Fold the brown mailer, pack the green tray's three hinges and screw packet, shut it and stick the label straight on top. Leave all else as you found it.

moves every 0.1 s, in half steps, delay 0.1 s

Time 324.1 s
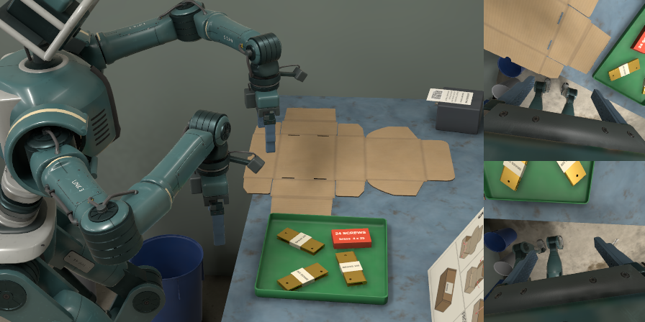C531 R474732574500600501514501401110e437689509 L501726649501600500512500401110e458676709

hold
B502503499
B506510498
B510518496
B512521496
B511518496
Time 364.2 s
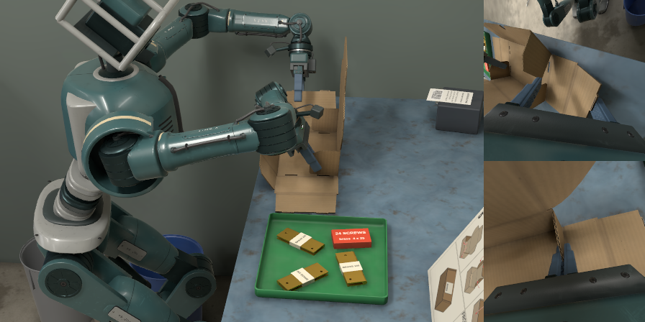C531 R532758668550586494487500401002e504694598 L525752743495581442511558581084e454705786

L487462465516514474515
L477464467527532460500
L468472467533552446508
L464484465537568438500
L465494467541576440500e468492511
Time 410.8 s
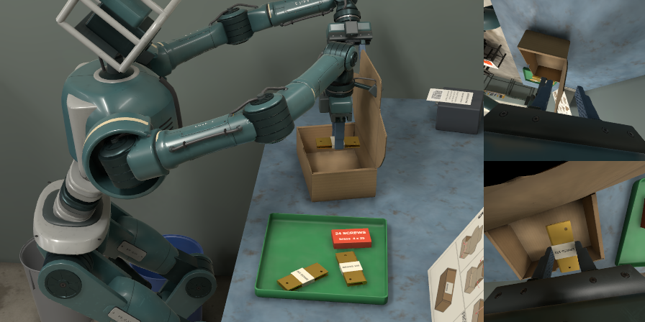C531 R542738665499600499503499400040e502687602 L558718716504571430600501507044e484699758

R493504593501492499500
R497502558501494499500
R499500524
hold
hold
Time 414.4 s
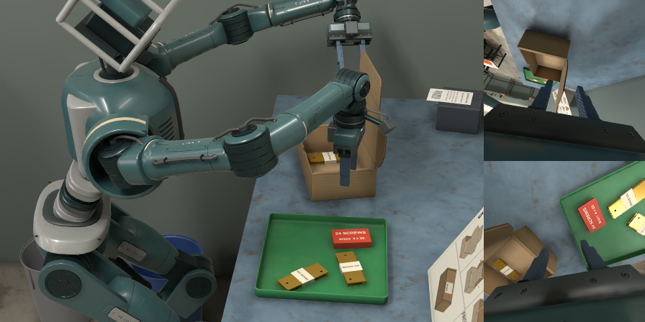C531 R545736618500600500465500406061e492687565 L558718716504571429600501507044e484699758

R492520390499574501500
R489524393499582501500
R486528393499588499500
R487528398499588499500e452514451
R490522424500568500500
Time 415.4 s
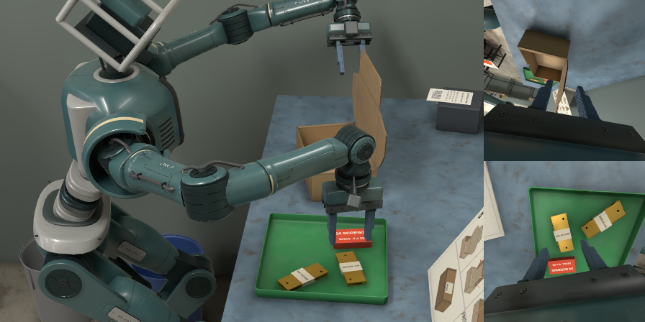C531 R541745576499600500401499486061e474694542 L558718716504571430600501507044e484699758

R504532496
R508564491499500499500
R507576490500502500500
R504564496
R503546497
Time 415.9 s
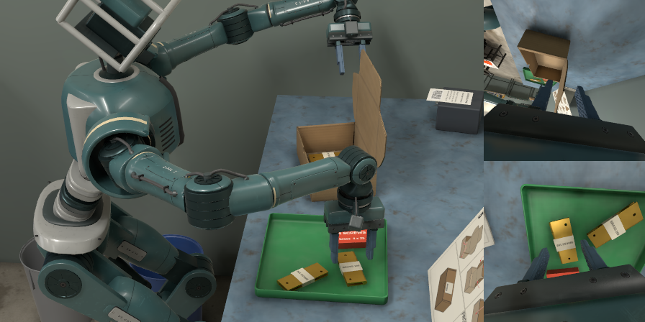C531 R542757574499600500401499486061e474698542 L558718716504571430600501507044e484699758

R501526499499500499472
R500510500
hold
hold
R500500500
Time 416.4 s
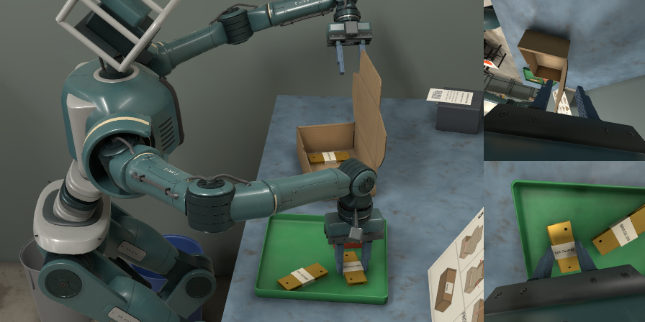C531 R542762574499600499401499486041e475700542 L558718716504571430600501507044e484699758

hold
R500496500
R500476500500500500490
R502452504500498500500
R503436523501482499500e504472510
R505430547501464501500
R507438573500440500500
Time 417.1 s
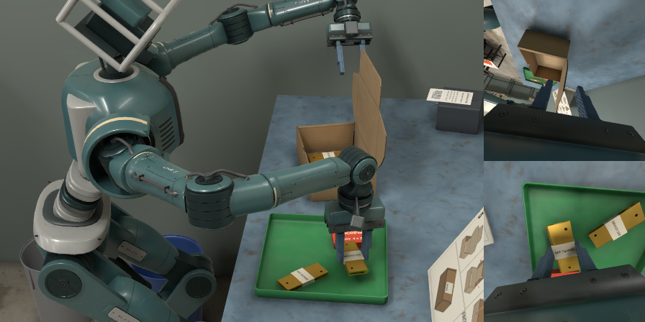C531 R543754576500600500402500481040e475697542 L558718716504571430600501507044e484699758

R510450593500422500500
R509456603501416501500
R508458605501418501500
R505466605500426500500e541476559
R504472606500434500500e540478563
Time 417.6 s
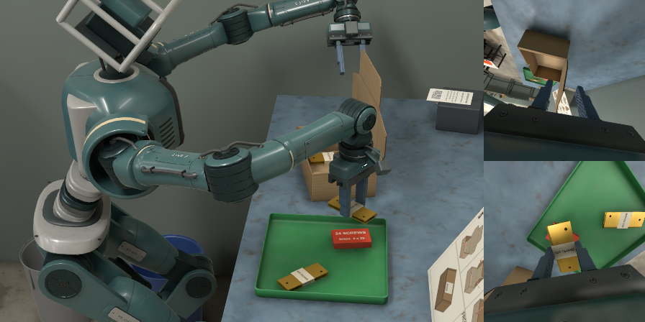C531 R545740600499600500435499424040e485690554 L558718716504571430600501507044e484699758

R502480613500442500500e541484570
R500490619500452500500e540488577
R497498625501462499500e538494581
R493504626503470500500e536496587
R493508623500474500500
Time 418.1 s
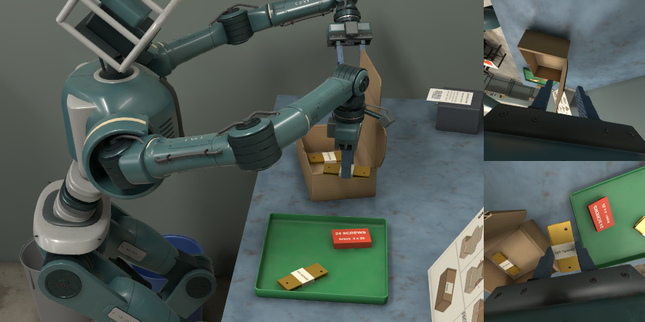C531 R544736631499600499481499402040e496686574 L558718716504571430600501507044e484699758

R494508625500476500500
R493508626500476500500
R493508620501476499500
R495506592501482499500
R497504558501490499500
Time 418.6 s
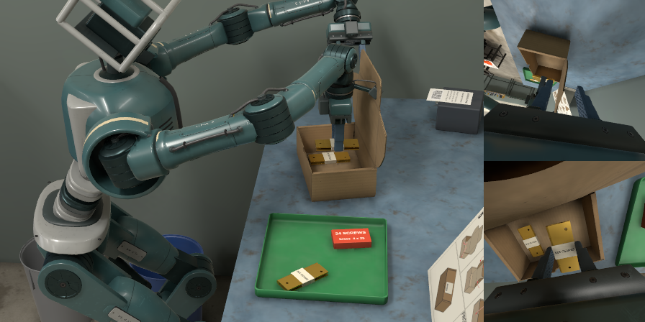C531 R542739665499600499504499400040e502688601 L558718716504571430600501507044e484699758

R499500524500496500500
R500498506500498500500
hold
hold
hold
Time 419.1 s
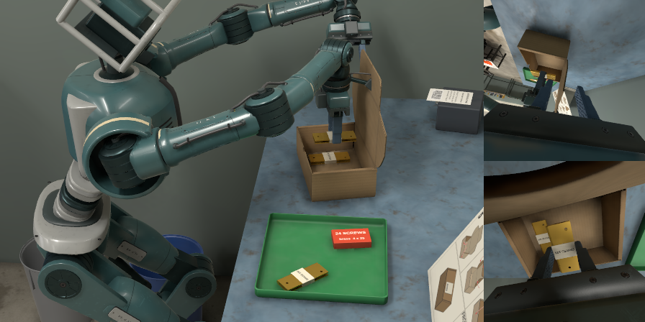C531 R542739672499600499510499400040e502689608 L558718716504571430600501507044e484699758

hold
hold
R499498499
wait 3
R500524500
R500554500
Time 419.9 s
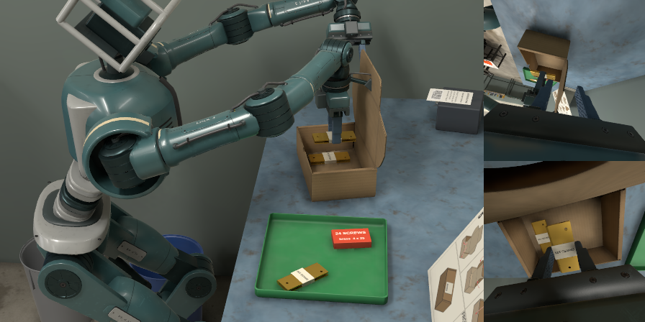C531 R542740672499600499509500400040e502689608 L558718716504571430600501507044e484699758

R500582500
R501592501e508538497
R500578500e506528500
R499552501e503520500
R500530500
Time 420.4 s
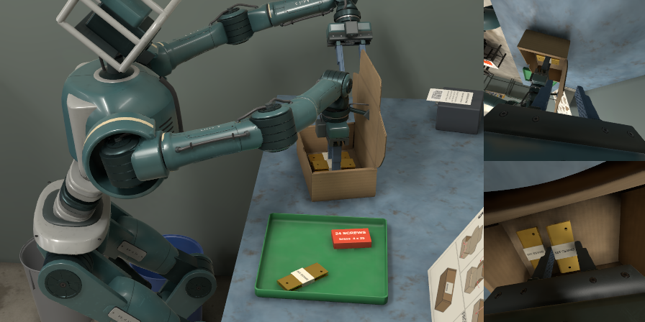C531 R542760672499600499509499400040e504697607 L558718716504571430600501507044e484699758

R500518500500500500511
hold
hold
R499504501
R499498501
R499472501
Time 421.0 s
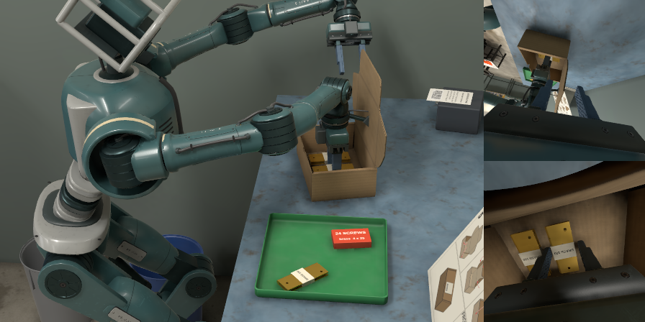C531 R542763672500600500509500400051e505699607 L558718716504571430600501507044e484699758

R500436500
R501400499
R501386490500504500510
R502410458500516500500
R505448416500528500500
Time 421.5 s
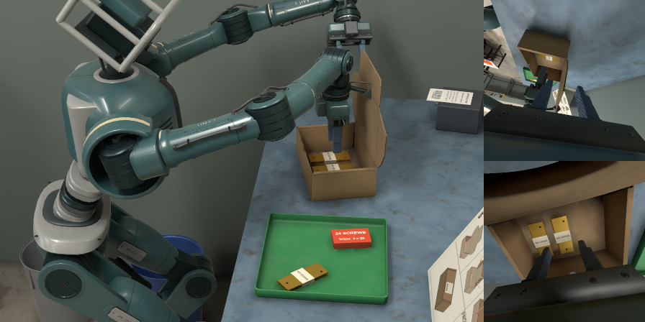C531 R542742671500600500507500400057e503690607 L558718716504571429600501507044e484699758

R509476387500538500500
R509488375500544500500
R507492371500546500500e475492396
R506494370499546501500e468492403
R502494371499548501500e463496409
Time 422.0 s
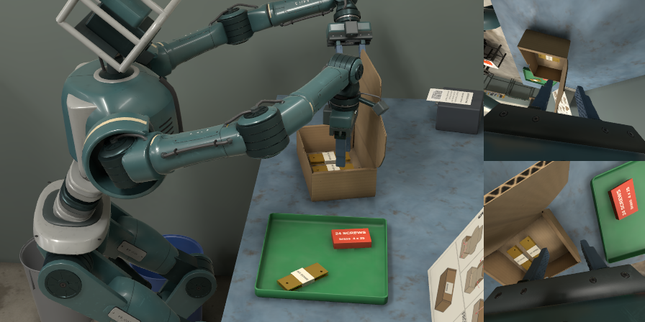C531 R544736639500600500470500405061e499686582 L558718716504571429600501507044e484699758

R497496376500554500500e457500412
R488500386500560500500
R478504399500564500500
R471508414499568501500
R467510424499572501500
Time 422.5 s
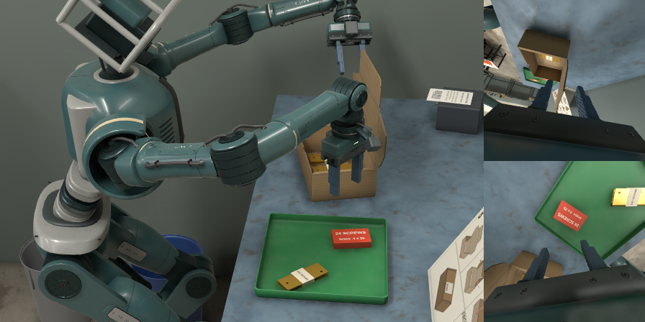C531 R541736609500600500425500434061e487686559 L558718716504571429600501507044e484699758

R462512427499580499500
R456514430499588499500e444508443
R453516430500594500500e442510447
R453516433500594500500e442518450
R453516430499594501500e440522453
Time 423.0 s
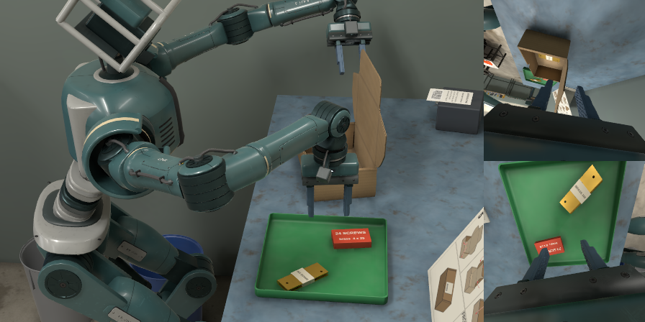C531 R530740589500600500400500508061e473689543 L558718716504571429600501507044e484699758

R453516430499592501500
R453516430500590500500
R455516434500582500500
R465512450499560501500
R480506469499538501500
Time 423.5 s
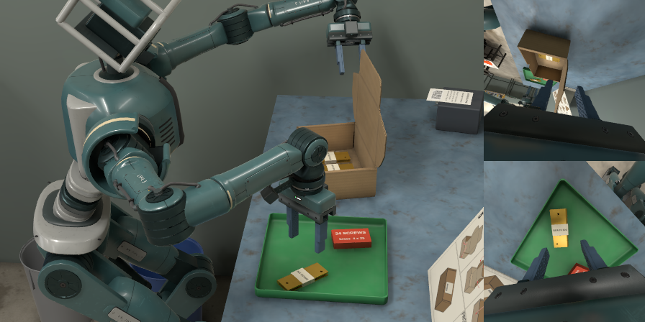C531 R518744571499600500436499577061e456698532 L558718716504571430600501507044e484699758

R491502486
R497502497500504500500
R500500500
hold
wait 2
R501532499
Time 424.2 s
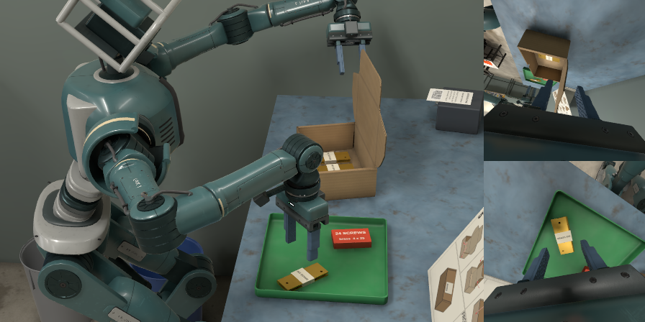C531 R516744568499600500446500584061e452700530 L558718716504571430600501507044e484699758

R503564494
R504576493
R501566496
R500546500
R500526500499500499472
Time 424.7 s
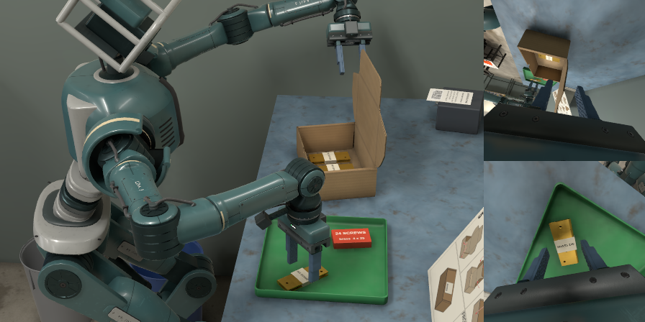C531 R517758567499600500446499584061e452704529 L558718716504571430600501507044e484699758

R500510500
hold
hold
hold
hold
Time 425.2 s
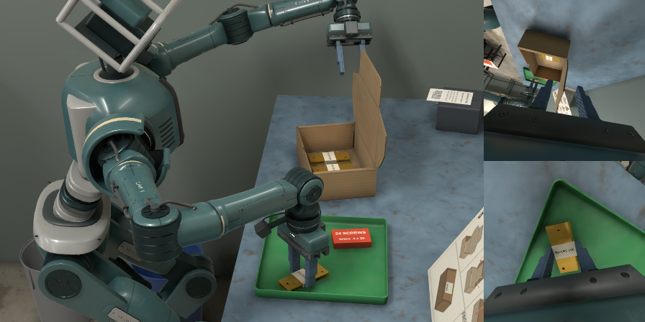C531 R517762567499600499446500584041e452704529 L558718716504571430600501507044e484699758

R500496500
R500474500500500500490
R503450503500496500500e503482503
R513438518500480500500
R523440536500462500500
R535454553501440501500
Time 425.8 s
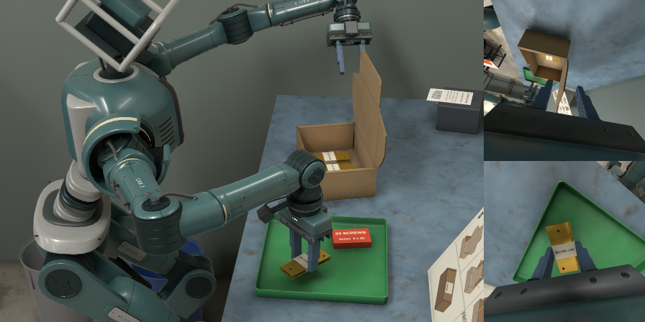C531 R518752569499600499437500578040e453701530 L558718716504571430600501507044e484699758

R544466567501420501500
R547472573500410500500e566460544
R547472573500406500500e563464547
R548472571501404499500e560470550
R547474573501404501500e559474554
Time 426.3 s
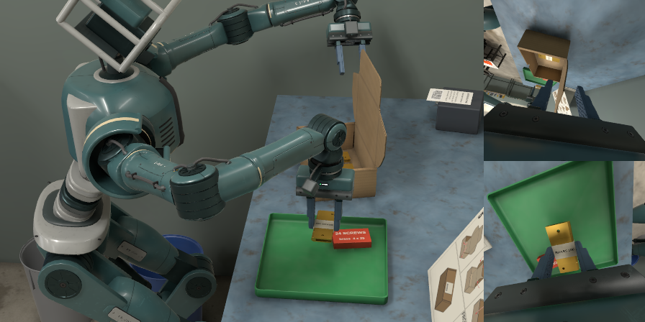C531 R530743588499600499401499512040e469691540 L558718716504571430600501507044e484699758

R545474574501406501500
R543474574500410500500
R537480574501416499500
R533484579501422499500
R527488593500426500500
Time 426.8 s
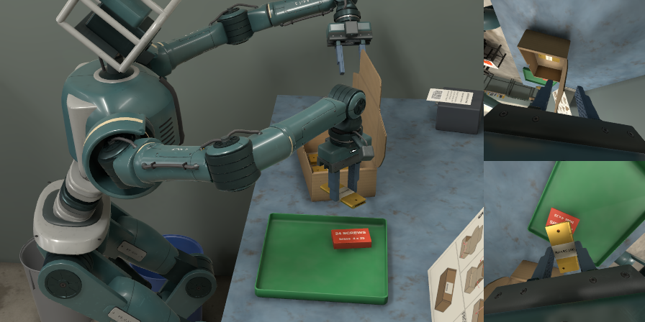C531 R541737608499600500424499435040e485687555 L558718716504571430600501507044e484699758

R521492608500426500500e548490582
R511500621500428500500e544494587
R500508627500434500500e540500591
R496512632500438500500e535506594
R494512625501442501500e529506597
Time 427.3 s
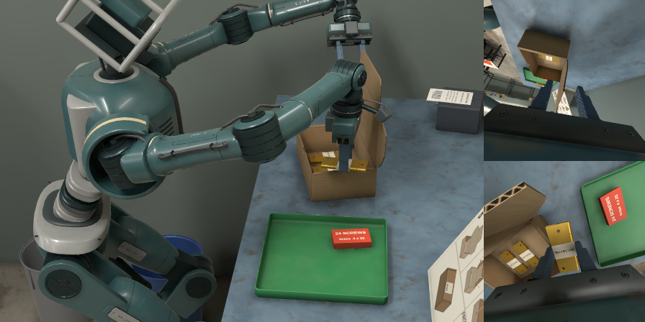C531 R544737639499600499480499402040e497686577 L558718716504571430600501507044e484699758

R495508595501456501500
R496504560501472499500
R499502527501488499500
hold
R500498500500500500500
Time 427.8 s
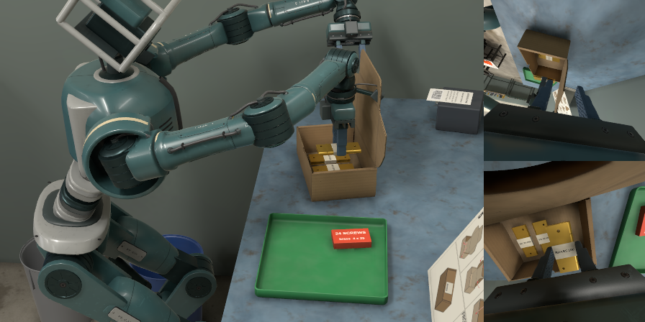C531 R543739658499600500509500400040e502687595 L558718716504571430600501507044e484699758

hold
hold
R501524499
R501554499
R500582500
R500590500
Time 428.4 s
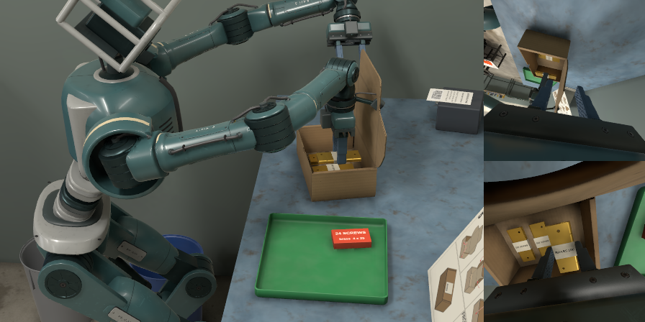C531 R543747658499600500509500400040e502690594 L558718716504571430600501507044e484699758

R500576500
R501552499
R500530500
R500518500500500500511
hold
